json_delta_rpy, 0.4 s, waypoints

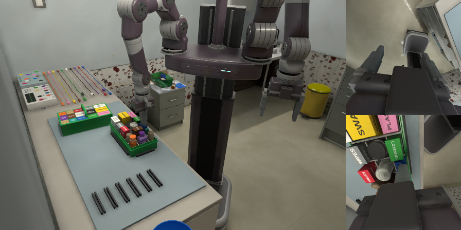R 275 -264 101, 0 0 -100, -77 64 0, 0. L 377 277 299, -1 0 -100, 0 -100 0, 94. Base. Camera 1185 134 718, -83 -24 -50, -28 96 2

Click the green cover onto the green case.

{"right": {"position": {"x": 0.0, "y": -0.4, "z": -2.3}, "rotation": {"roll": 0.0, "pitch": -0.1, "yaw": 0.0}}, "left": {"position": {"x": -0.1, "y": 0.1, "z": 0.0}}, "base": {"forward": 0.1, "left": 0.1, "turn_left": 0.0}}
